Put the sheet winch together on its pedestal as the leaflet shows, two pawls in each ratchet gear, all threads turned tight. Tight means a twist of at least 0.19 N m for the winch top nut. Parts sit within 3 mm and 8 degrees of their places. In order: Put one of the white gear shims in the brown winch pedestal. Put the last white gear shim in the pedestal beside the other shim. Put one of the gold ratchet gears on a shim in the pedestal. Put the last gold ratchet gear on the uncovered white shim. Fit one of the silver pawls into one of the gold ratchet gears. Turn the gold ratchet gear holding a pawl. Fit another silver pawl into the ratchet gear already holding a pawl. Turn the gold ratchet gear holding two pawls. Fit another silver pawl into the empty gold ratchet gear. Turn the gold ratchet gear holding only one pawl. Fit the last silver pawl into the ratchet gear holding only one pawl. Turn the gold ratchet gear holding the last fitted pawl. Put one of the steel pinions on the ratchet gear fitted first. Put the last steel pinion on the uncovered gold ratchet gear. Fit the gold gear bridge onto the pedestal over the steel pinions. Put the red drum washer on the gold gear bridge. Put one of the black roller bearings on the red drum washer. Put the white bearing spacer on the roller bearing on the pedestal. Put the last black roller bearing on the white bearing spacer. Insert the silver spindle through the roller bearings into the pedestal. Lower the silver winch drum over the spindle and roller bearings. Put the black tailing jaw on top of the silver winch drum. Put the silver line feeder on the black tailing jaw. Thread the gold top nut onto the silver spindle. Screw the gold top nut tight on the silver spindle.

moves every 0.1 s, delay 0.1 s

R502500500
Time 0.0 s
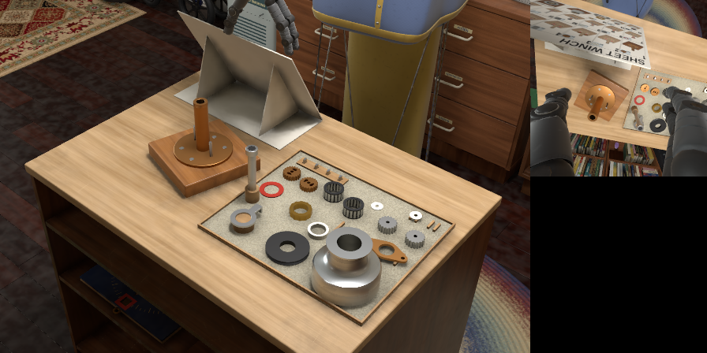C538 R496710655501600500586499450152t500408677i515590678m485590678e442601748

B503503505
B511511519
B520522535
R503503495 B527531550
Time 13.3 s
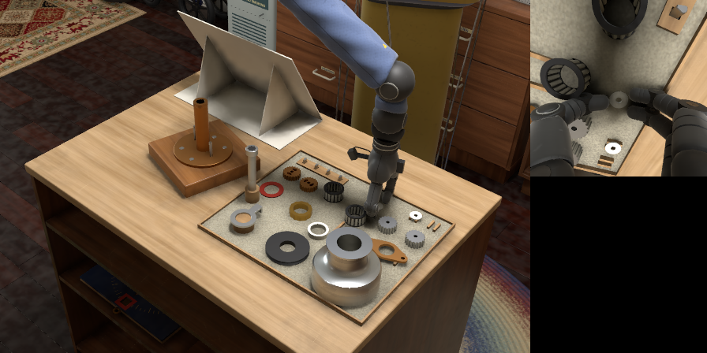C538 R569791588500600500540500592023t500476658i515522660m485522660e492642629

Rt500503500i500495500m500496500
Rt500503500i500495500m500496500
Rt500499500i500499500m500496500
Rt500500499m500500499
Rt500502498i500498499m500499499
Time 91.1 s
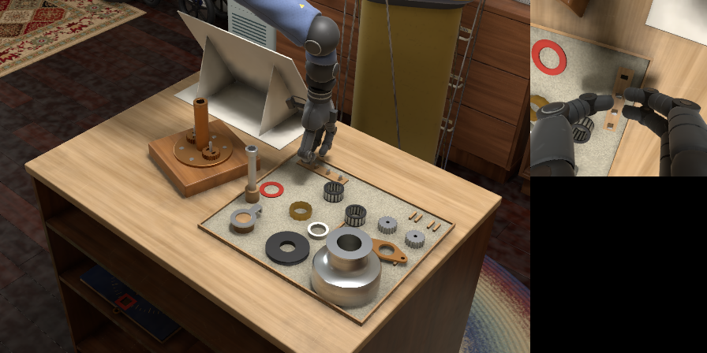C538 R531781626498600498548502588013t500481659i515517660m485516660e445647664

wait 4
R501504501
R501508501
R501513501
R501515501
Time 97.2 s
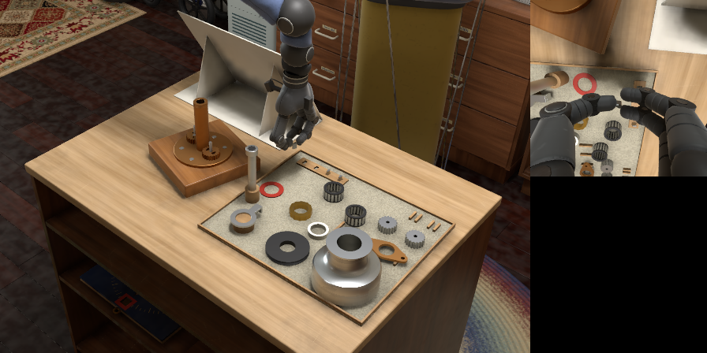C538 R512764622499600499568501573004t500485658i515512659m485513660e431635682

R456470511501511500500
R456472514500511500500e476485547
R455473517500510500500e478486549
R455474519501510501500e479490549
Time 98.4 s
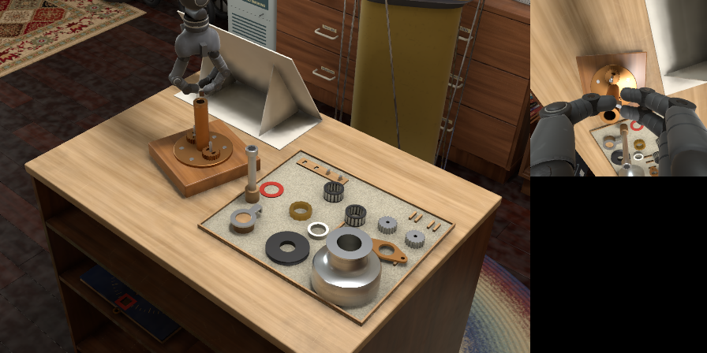C538 R456746645501600500591500541004t500485658i515512659m485513660e411632737

R493548506e500511498
R497542504
R500530503
R501517501499500500500
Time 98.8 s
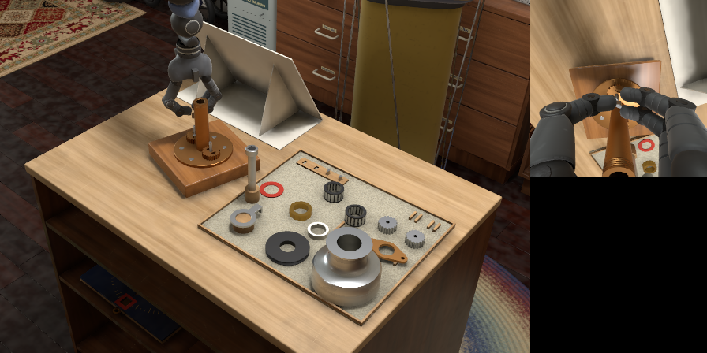C538 R452765647500600501592500540004t500485658i515512659m485513660e411637735

R501507501
hold
hold
hold
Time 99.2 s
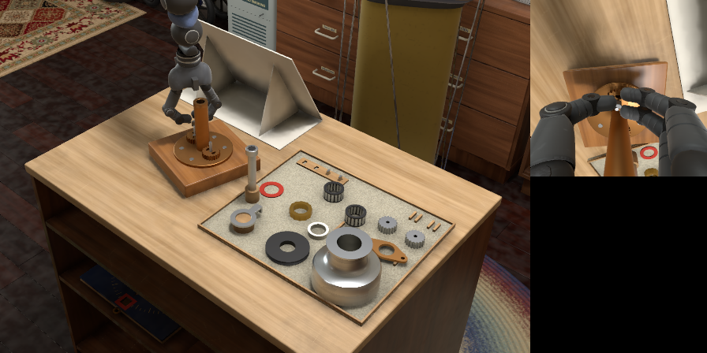C538 R452768647500600500592500540004t500485658i515512659m485513660e411638735

hold
hold
R502500500
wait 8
R501502501
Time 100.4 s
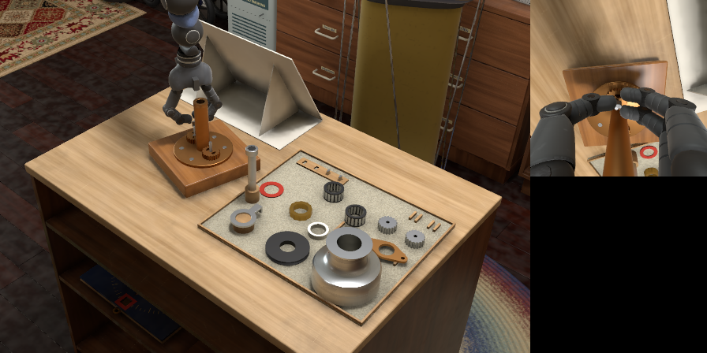C538 R452768646500600500592500540004t500485658i515512659m485513660e411638735

R500505501
R500507502
R501508502
R501508502
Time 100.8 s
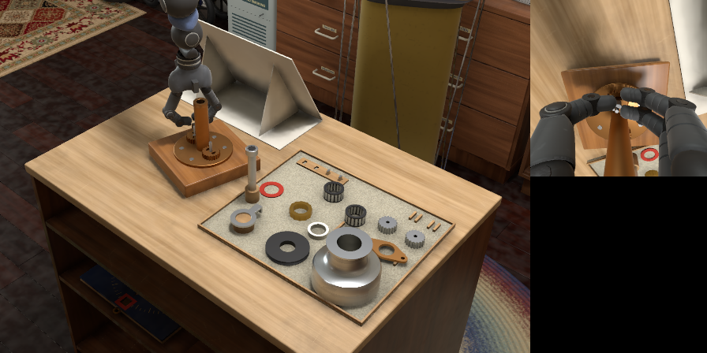C538 R452771647500600500592500540004t500485658i515512659m485513660e411639735

R501506501
R501504501
R501502501
R501501501
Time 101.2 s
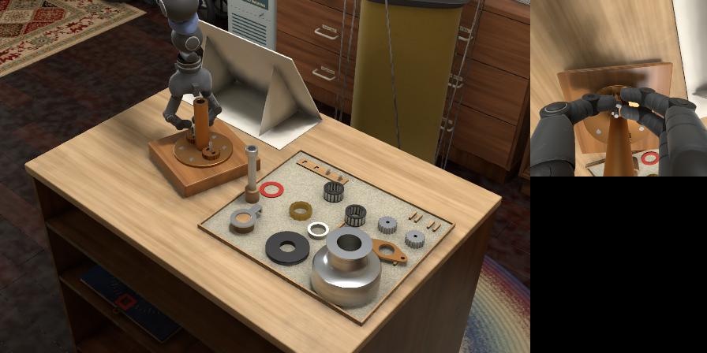C538 R452773647500600500592500540004t500485658i515512659m485513660e411639734

R501501500
hold
R502501500
hold
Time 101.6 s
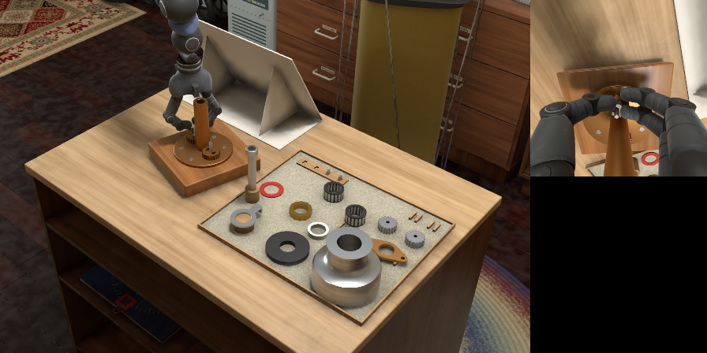C538 R452773647500600500592500540004t500485658i515512659m485513660e411639734

R501500501
R500500501
R500501501
hold
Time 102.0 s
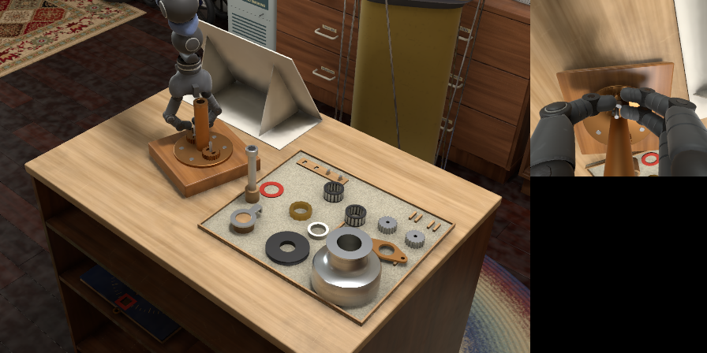C538 R452774647500600500592500540004t500486658i515512659m485513660e411639734

hold
R501501501
hold
R501501501
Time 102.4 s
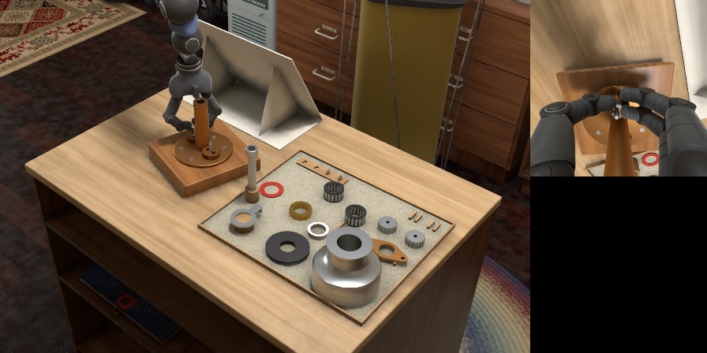C538 R452774647500600500592500540004t500486658i515512659m485513660e411640734

R501501501
Rt500502500m500496498
hold
hold
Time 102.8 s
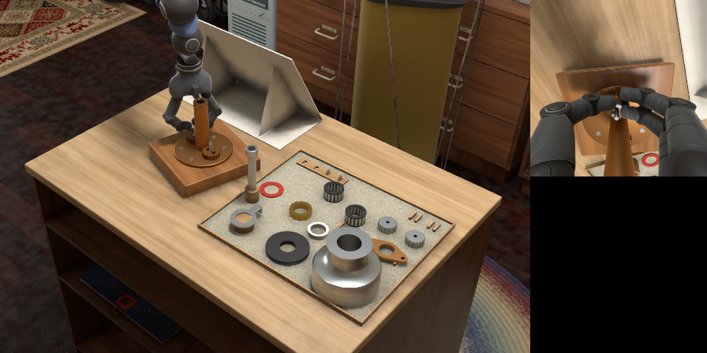C538 R452774647500600500592500540004t500485659i515512659m485513660e411640734

R501501501i500499500
R501502501t500501499i500500501m500497499
R501502501
R501502500
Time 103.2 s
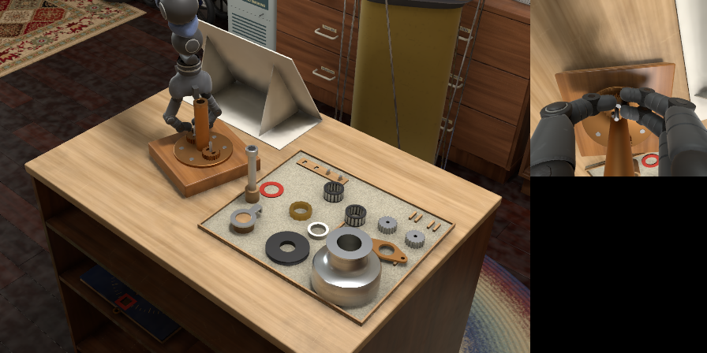C538 R452775647500600500592500540004t500485659i515512660m485513660e411640734

R501502500
hold
hold
hold
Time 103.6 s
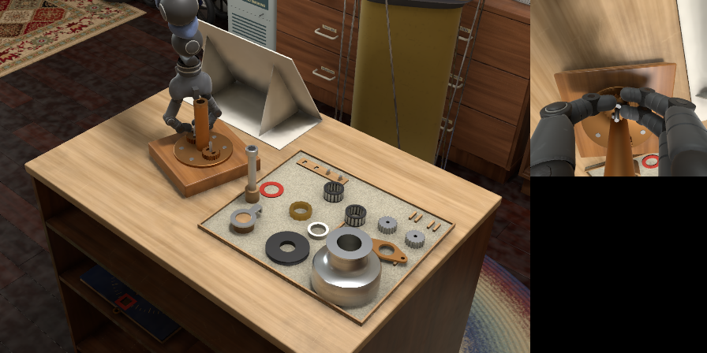C538 R452775647500600500592500540004t500485659i515512660m485513660e411640733

Rt500501500m500499500
Rt500501500m500499500
Rt500498500i500502500m500502500
Rt500497500i500503500m500503500
Rt500495500i500505500m500505500
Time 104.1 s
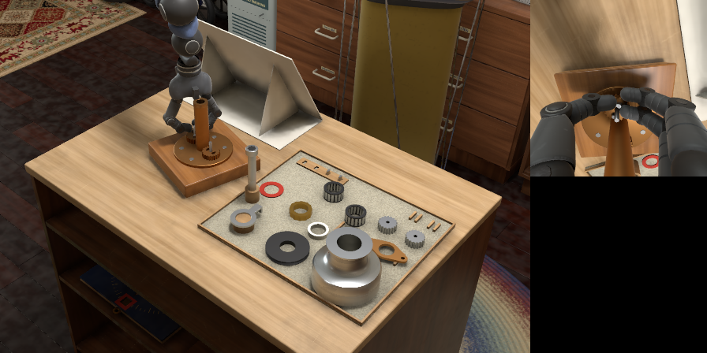C538 R452775647500600500592500540006t500485659i515513660m485514660e411640733

Rt500490500i500511500m500510500
Rt500483501i500517500m500517500
Rt500485501i500516500
Ri500510500
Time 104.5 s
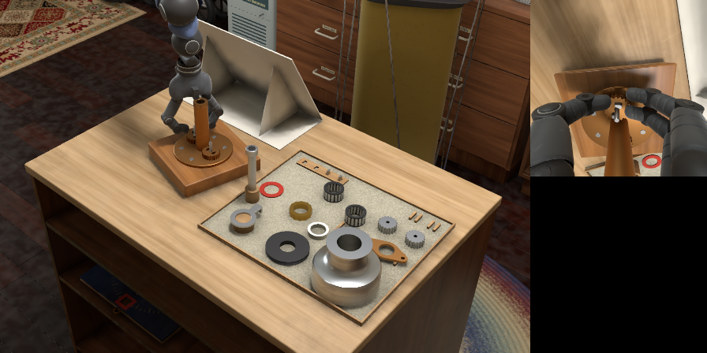C538 R452775647500600500592500540033t500471660i515526660m485527660e411640734

Rm500504500
R502499501t500499500
R502497501t500501499
R499494502t500501499
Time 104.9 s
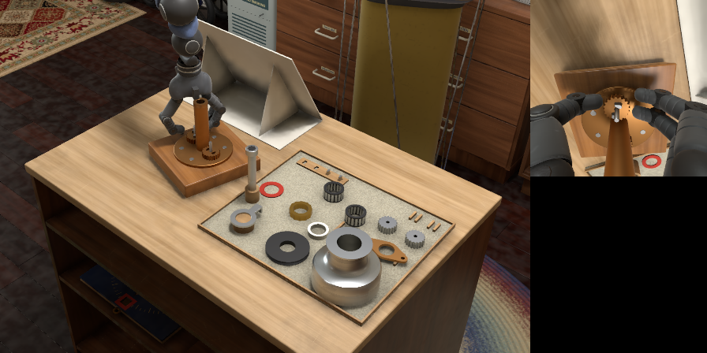C538 R452775647500600500592500540045t500465660i515533660m485533660e411640734

R496493503
R492494506500501500500
R487497509
R486501510e498498513
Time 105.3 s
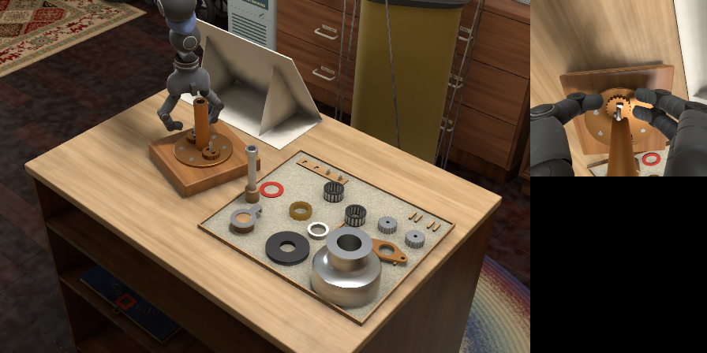C538 R449772649500600500592500539045t500466659i515533660m485533660e411639738

R489505508
R493508505
R497513503
R500513501
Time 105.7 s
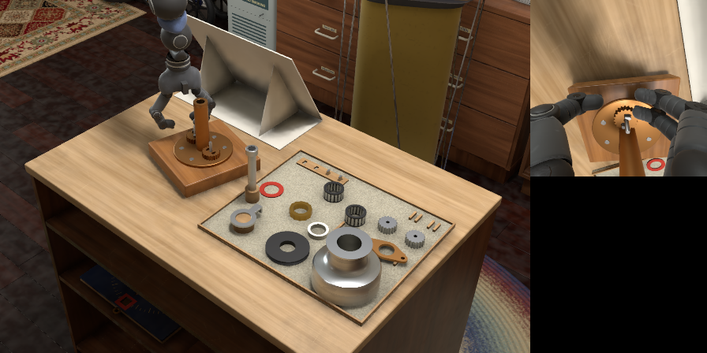C538 R444775651500600500592500539045t500466659i515533660m485533660e410640740

R501510500
R501505499
R502502496
R502500495
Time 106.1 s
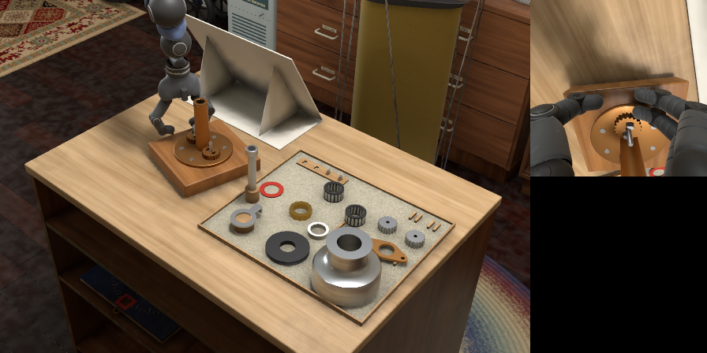C538 R444779651500600500592500539045t500466659i515533660m485533660e411641738

R502500496
hold
hold
R503500498m500499500
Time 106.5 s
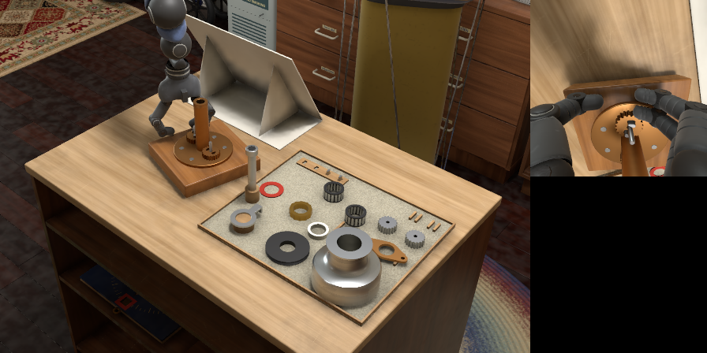C538 R444779650500600500592500539045t500466659i515533660m485534660e411641738

R505500498
R508499498m500498500
R509499497
R508500497
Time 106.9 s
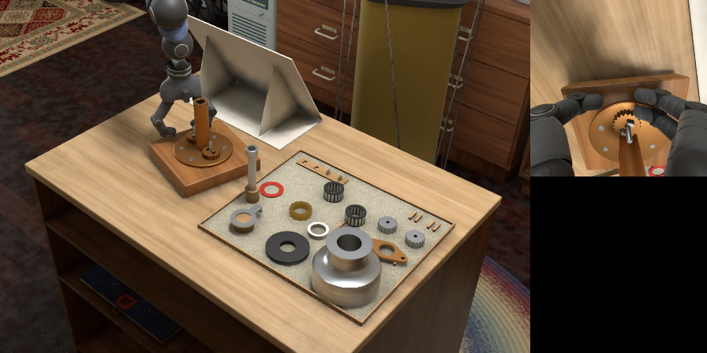C538 R446779649500600500592500540046t500466659i515533660m485535660e411641736

R507500496m500497499
R506500496
R506500495m500496499
R505500496
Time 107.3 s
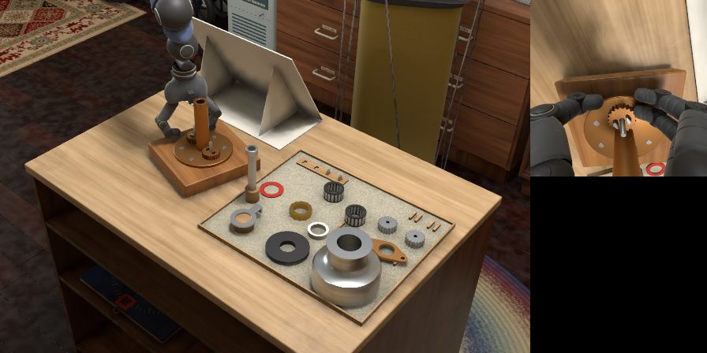C538 R449779648500600500592500540046t500466659i515533660m485535660e411641734

hold
hold
Rm500495499
R501499500
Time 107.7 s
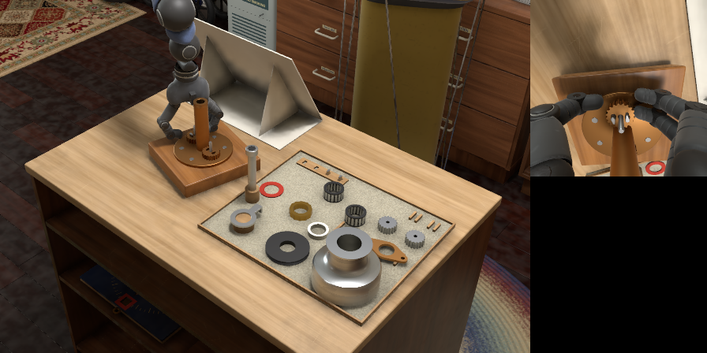C538 R450779647500600500592500539045t500466659i515533660m485534660e412641733

R502500501
R504498502m500495499
R505494504
R504489504
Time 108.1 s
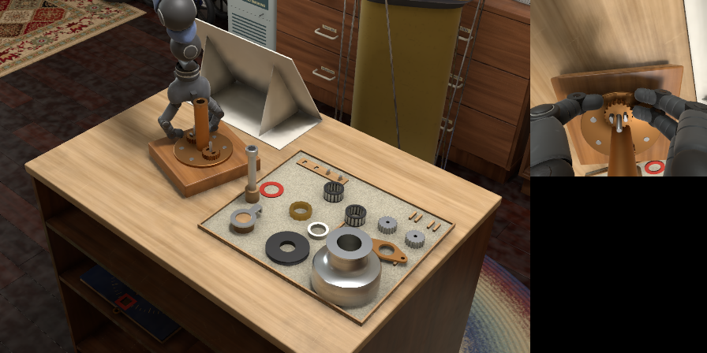C538 R451778648500600500592500539044t500466659i515533660m485531660e411641734

R503483503e499492505
R502478501m500502500
R501476500m500503500
R500479500
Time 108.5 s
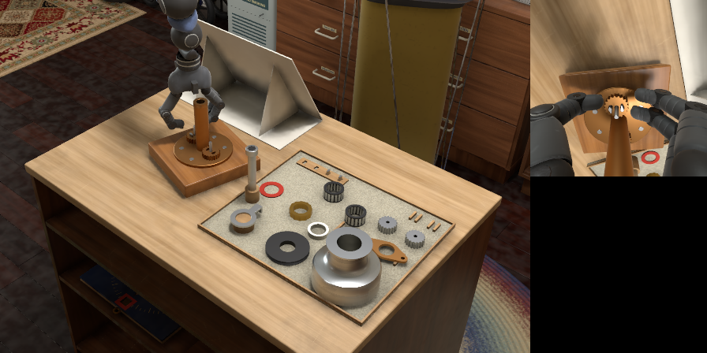C538 R451769648500600499592500539044t500466659i515533660m485531660e411638737

R499483499
R500490500
R501496500
hold
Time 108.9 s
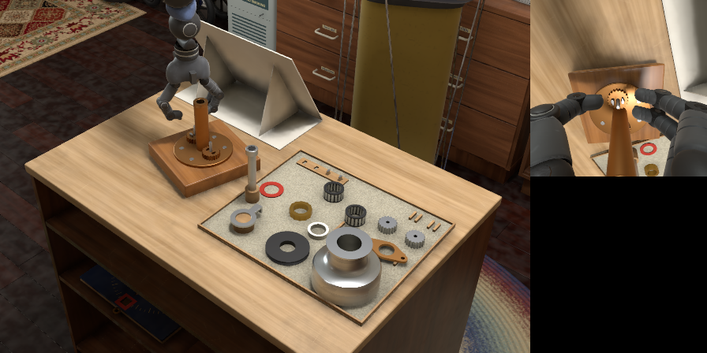C538 R451764648500600500592500539044t500466659i515533660m485532660e411637738

hold
hold
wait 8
R500503502
R499507504
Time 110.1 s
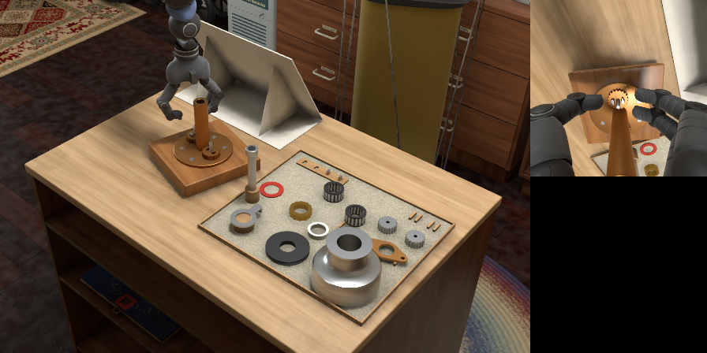C538 R450765648500600500592500539044t500466659i515533660m485532660e411637738

R497513506
R495517507
R495518506
R497517505
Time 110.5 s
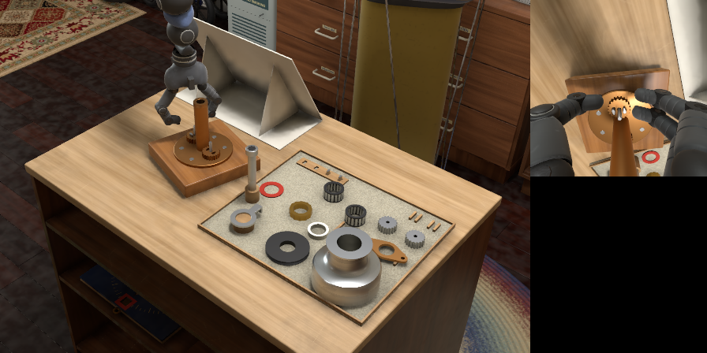C538 R448772650500600500592500539044t500466659i515533660m485532660e411639739

R499517503
R500515501e501503495
R501512501e501500495
R501507500e500500499
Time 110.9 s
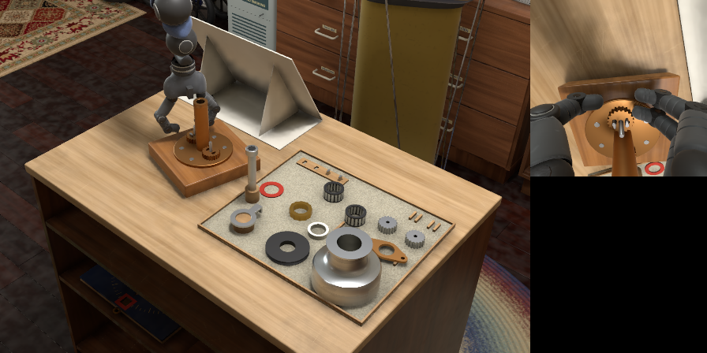C538 R448778651500600500592500539044t500466659i515533660m485532660e411640737

R500504498
R499502496
R500500497
R500499498
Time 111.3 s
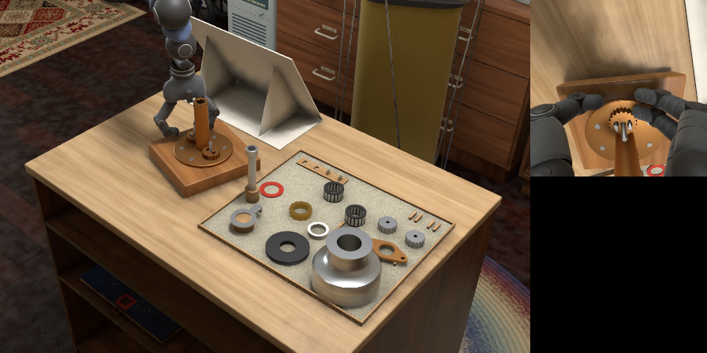C538 R447779649500600500592500539045t500466659i515533660m485534660e411640736

hold
Rm500499500
R501500499
R502500499m500498500
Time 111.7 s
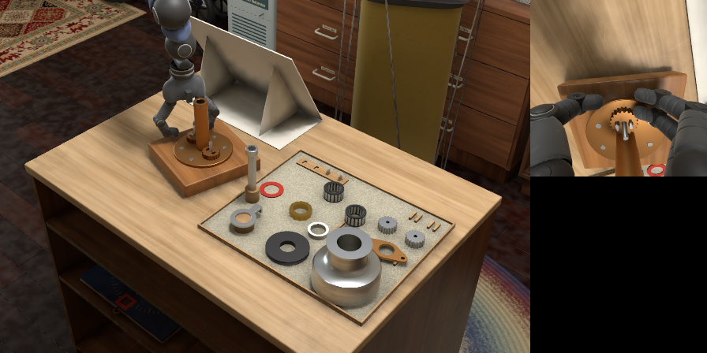C538 R447779649500600500592500539045t500466659i515533660m485534660e411640736

hold
Rm500497500
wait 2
Rm500497500
R501500500m500496500
R502500501
R503500502m500496499
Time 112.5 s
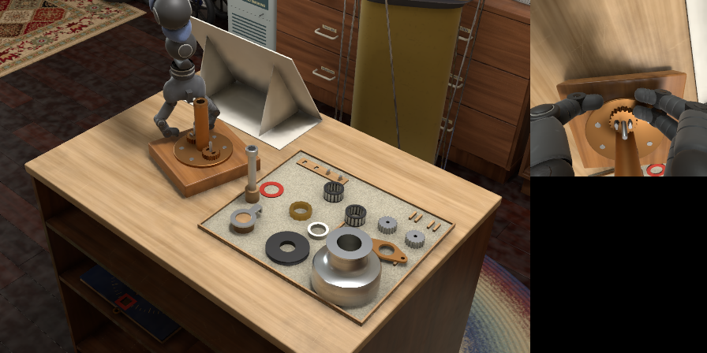C538 R447779649500600500592500539045t500466659i515533660m485534661e411640736

R503496504
R503491505
R503484504
R503479501m500502500
